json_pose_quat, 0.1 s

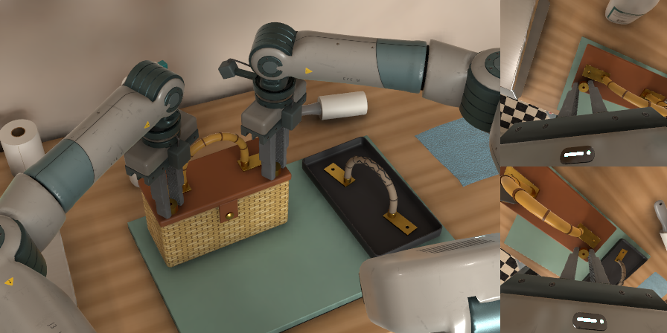R 716 -101 994, 0 0 -100, 56 -83 0, 24. L 702 97 994, 0 0 -100, 56 -83 0, 24. Base. Camera -176 278 2018, 64 -24 -73, -37 -93 -2
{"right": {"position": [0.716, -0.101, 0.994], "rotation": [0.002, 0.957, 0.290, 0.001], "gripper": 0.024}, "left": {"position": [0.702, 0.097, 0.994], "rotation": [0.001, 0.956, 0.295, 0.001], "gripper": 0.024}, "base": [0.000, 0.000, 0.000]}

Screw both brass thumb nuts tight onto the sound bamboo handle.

{"right": {"position": [0.716, -0.101, 0.993], "rotation": [0.002, 0.957, 0.290, 0.002], "gripper": 0.000}, "left": {"position": [0.701, 0.097, 0.994], "gripper": 0.000}}
